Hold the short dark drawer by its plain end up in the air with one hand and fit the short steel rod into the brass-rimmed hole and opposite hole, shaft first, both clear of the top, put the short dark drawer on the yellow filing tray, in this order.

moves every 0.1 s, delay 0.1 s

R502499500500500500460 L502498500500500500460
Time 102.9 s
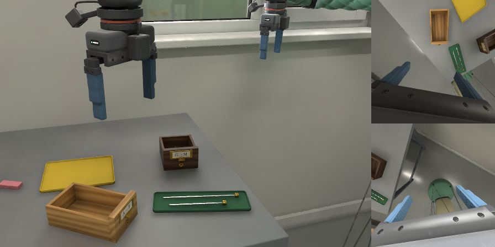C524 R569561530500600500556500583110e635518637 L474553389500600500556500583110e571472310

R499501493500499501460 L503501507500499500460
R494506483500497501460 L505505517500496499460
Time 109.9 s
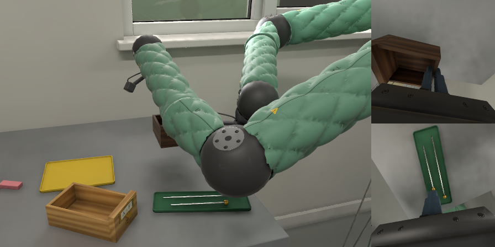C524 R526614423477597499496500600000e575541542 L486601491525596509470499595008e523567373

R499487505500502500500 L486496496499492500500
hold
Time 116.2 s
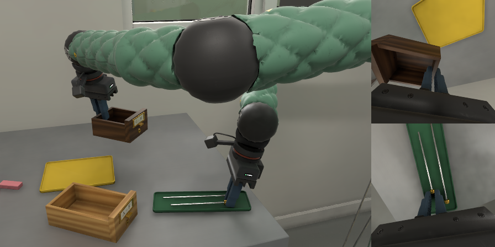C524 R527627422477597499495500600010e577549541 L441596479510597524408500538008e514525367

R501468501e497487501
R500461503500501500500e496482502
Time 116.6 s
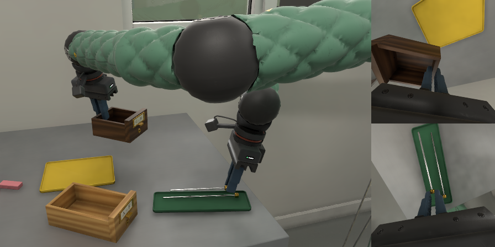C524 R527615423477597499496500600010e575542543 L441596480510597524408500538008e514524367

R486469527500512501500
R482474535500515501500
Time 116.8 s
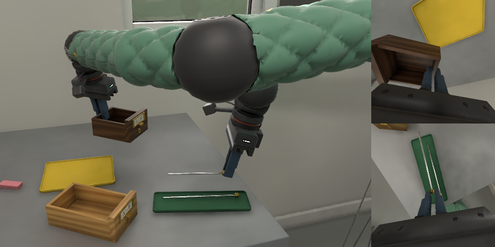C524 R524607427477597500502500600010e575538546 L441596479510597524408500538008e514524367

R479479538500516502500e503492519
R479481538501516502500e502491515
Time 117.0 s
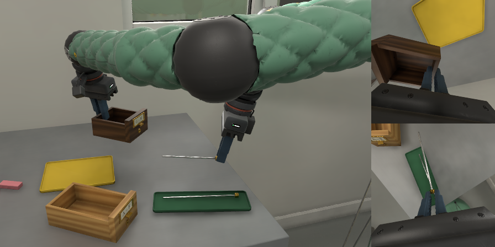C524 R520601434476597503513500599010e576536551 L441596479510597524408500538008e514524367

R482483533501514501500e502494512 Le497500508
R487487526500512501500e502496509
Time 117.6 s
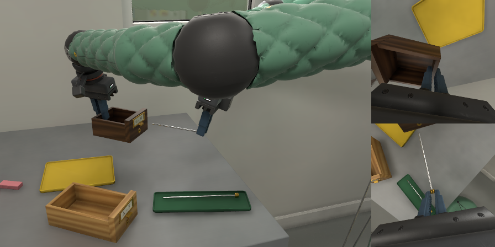C524 R510594451476597510538500593010e577531560 L441596480510597524408500538008e514523367

R501498501500500500500 L502498500
hold
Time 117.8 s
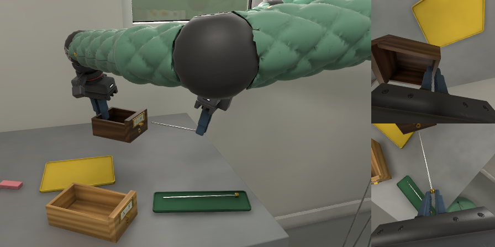C524 R510594451476596510538500593010e577531560 L441596479510597524408500538008e514523367

R502498500
hold
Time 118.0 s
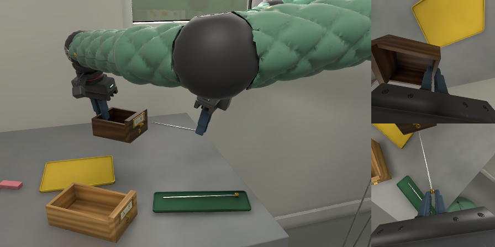C524 R510594451476597510538500593010e577531560 L441597480510597524408500538008e514523367

hold
hold
R496510502
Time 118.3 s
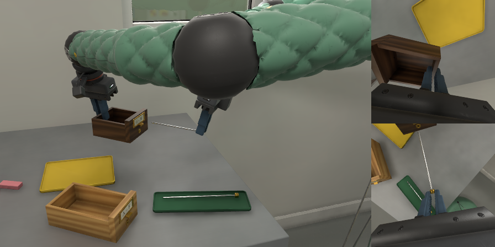C524 R510594451476597510538500593010e577531560 L441596479510597524408500538008e514523367

R490520504
R484518506
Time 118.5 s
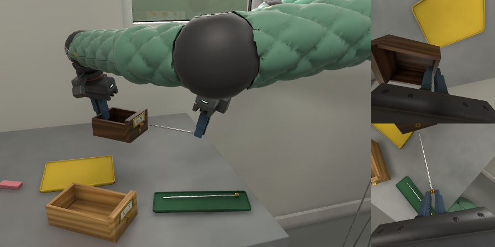C524 R508597452476597510538500593010e577532560 L441596479510597524408500538008e514523367

R481511508
R486504507
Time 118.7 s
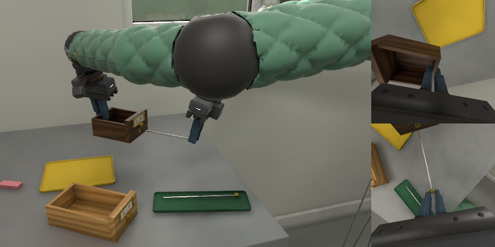C524 R504601453476597510538500593010e577535559 L441597479510597524408500538008e514523367

R492499504
R496497502
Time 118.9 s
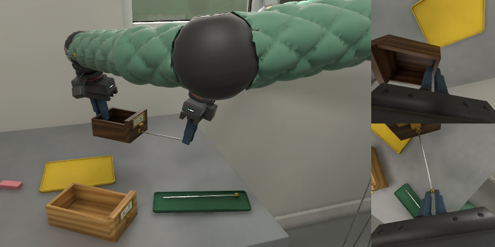C524 R501602455476597510538500593010e578536559 L441597479510597524408500538008e514523367

R498498501e498500493
hold
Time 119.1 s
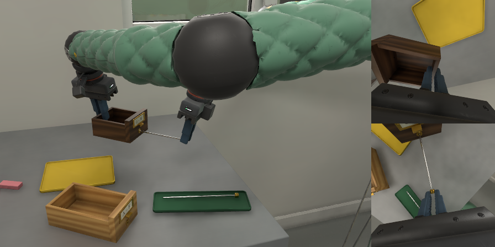C524 R500602455476597510538500593010e577536558 L441596479510597524408500538008e514523367

R501498501
hold
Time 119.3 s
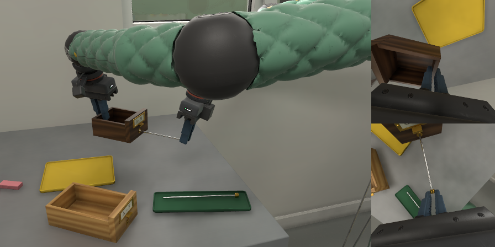C524 R500602455476596510538500593010e577535558 L441596479510597524408500538008e514523367

R501498500500501500500
R502498500
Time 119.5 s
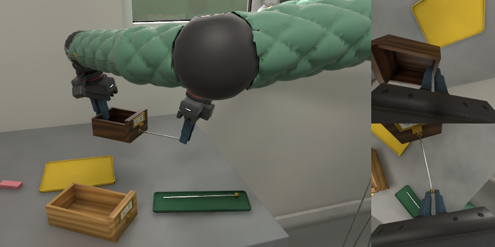C524 R500602455476597510538500593010e577535559 L441596479510597524408500538008e514523367

hold
hold
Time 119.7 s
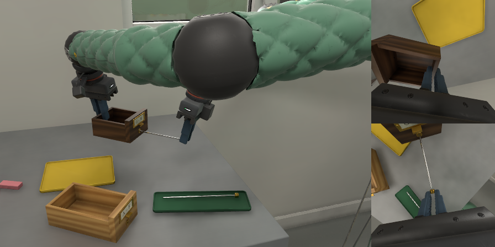C524 R500602455476597510538500592010e577535558 L441597480510597524407500538008e514523367

hold
R496498503
R489498506
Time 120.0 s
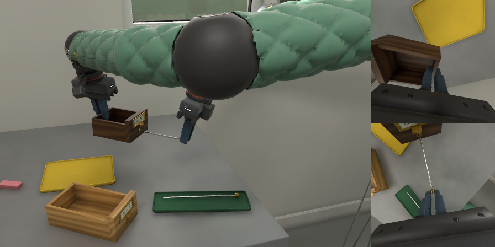C524 R500602455476597510538500592010e577535558 L441596479510597524407500538008e514523367

R483498508
R480498509
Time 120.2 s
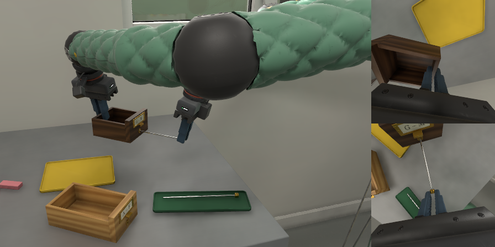C524 R497602456476597510538500592010e577535558 L441596479510597524407500538008e514523367

R479498510
R478498510e498500489
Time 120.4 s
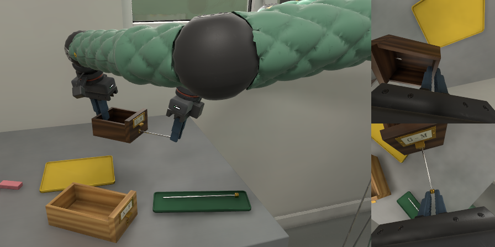C524 R492602458476597510539500592010e577535557 L441597479510597524408500538008e514523367

R478498511e496499486
R479497510
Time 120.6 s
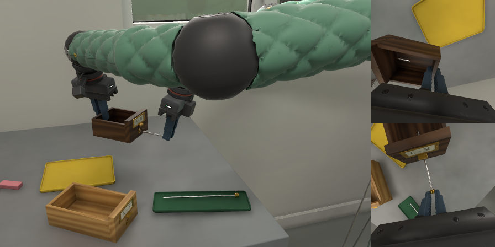C524 R487602460476597510539500592010e576534556 L441597479510597524408500538008e514523367

R480498510
R483498508
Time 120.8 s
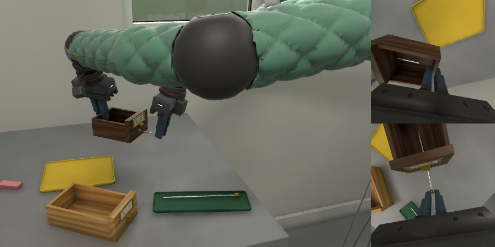C524 R482602463476597510539500592010e576534554 L441596479510597524407500538008e514523367

R487498506
R491498504
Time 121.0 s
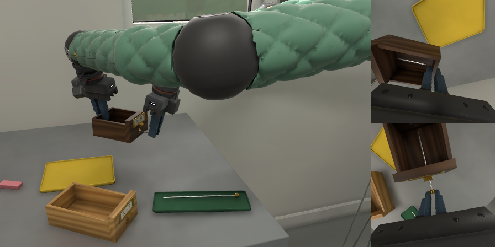C524 R477602465476597510539500592010e576534553 L441597480510597524407500538008e514523367

R495498503
R497497503
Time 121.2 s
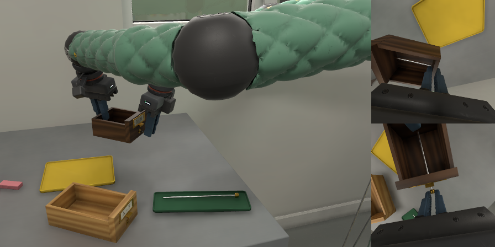C524 R475602466476597510539500592010e575534552 L441597479510597524408500538008e514523367

R497498502
R499498502
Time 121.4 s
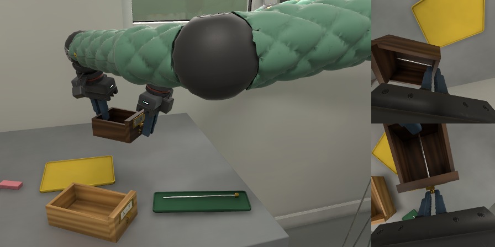C524 R474602466476597510539500592010e575534552 L441596479510597524408500538008e514523367

R501498501
hold
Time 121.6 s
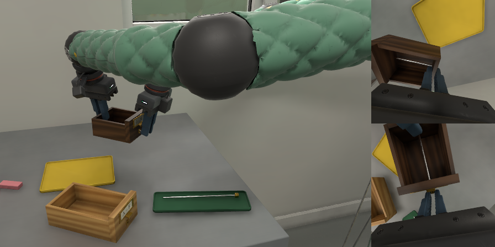C524 R473602466476597510539500592010e575534551 L441596479510597524408500538008e514523367

hold
R500498501502500506500
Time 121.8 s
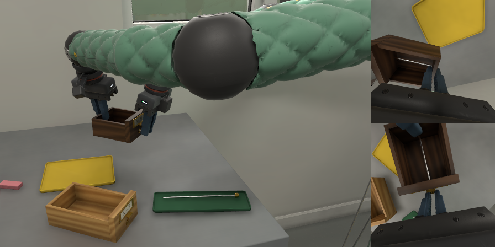C524 R473602466476597510539500592010e575534551 L441596479510597524408500538008e514523367

R499499501504500511500e499497497
R498499502505500512500
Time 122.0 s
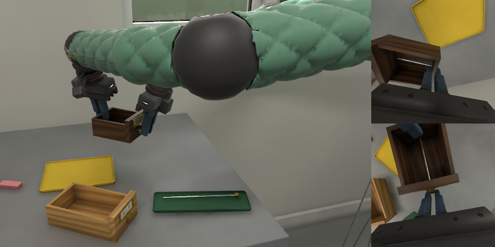C524 R472602467470595512538500592010e575534552 L441597480510597524408500538008e514523367

R497498502505500511500
R497498502503500508500
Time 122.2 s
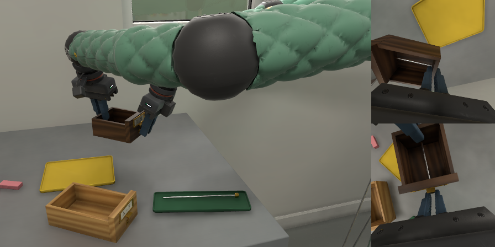C524 R472602467462591515538500592010e575532553 L441596480510597524408500538008e514523367

R498498502
R499498501501500501500
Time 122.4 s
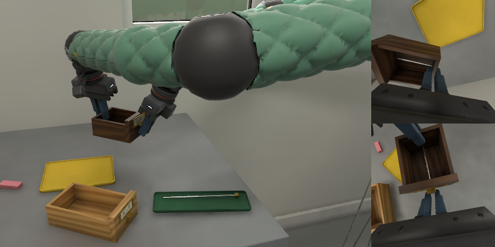C524 R471602467458589517538500592010e575531554 L441596480509597525408499538008e514523367

R500498501 L503498500499500499500
hold
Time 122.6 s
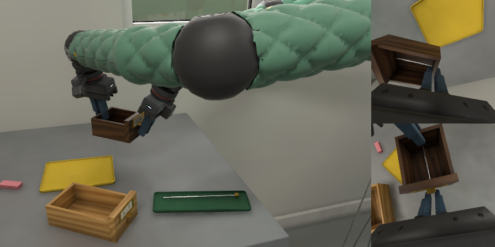C524 R471602467458589518538500592010e575531553 L441596480509597524408499538008e514523367

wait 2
R500498501500500501515
hold
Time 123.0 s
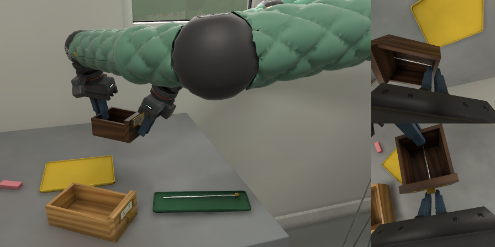C524 R471602467458589518538500592010e575531553 L441596480509597524407499538008e514523367

hold
hold
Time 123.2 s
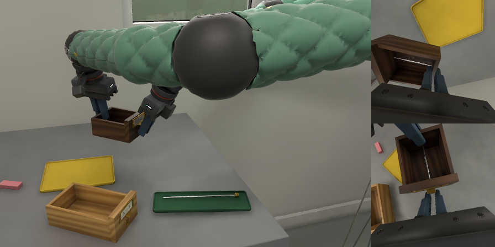C524 R470602467458589518538500592021e575531553 L441596480509597524407499538008e514523367

R506498498
R514498495
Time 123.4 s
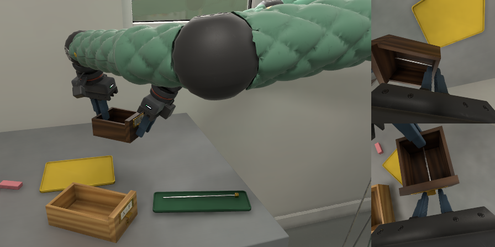C524 R470602467458589518538500592025e575531553 L441597480510597524407500538008e514523367

R522498492
R528496490e500503499
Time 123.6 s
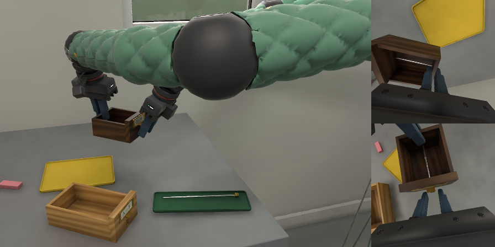C524 R473602466457589518538500592025e576531554 L441597480510597524407500538008e514523367

R532492487e500499500 L498497497500498499500
R536486486e500497501 L491497491499494497500
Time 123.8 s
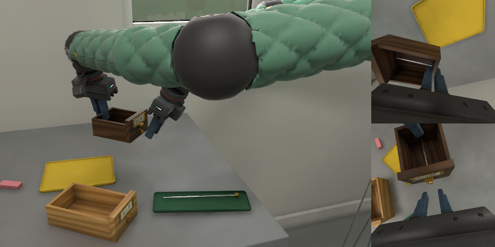C524 R478602464457589518538500592025e576531556 L441596480510597524407500538008e514523367

R538482485500500499540e500497501 L483499484499489497500
R538479485500500499540e499495499 L477500479499485497500
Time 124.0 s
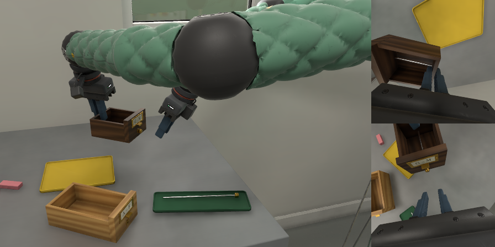C524 R486599461457589517538500592025e576529558 L439596478511597524406502534008e514523367

R534481486500500499540e499496498 L474500474499483498500
R523486490500500500540 L473499474500482499500
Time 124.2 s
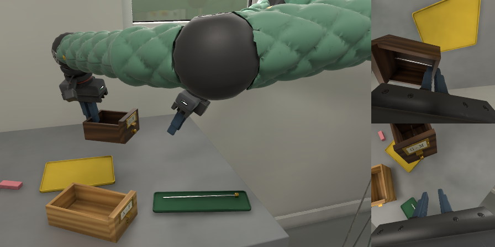C524 R494595458457589517538500592034e576527559 L434597473510596525403504523008e514524367

R514491495500500500540 L473501473500481500500
R506496499500500500540 L474503473500482500500
